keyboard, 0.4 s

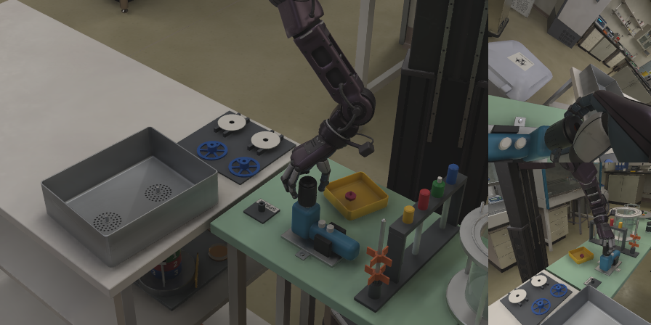R 119 1038 1252, 0 100 1, -97 0 -24, 44, tips 13 11 104, 20 67 105, 5 68 105, -9 34 54, -19 33 47. Base. Camera 1164, 0 61 79, 100 1 0

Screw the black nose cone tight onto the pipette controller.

> r1 s1 q47 little 1 0 1
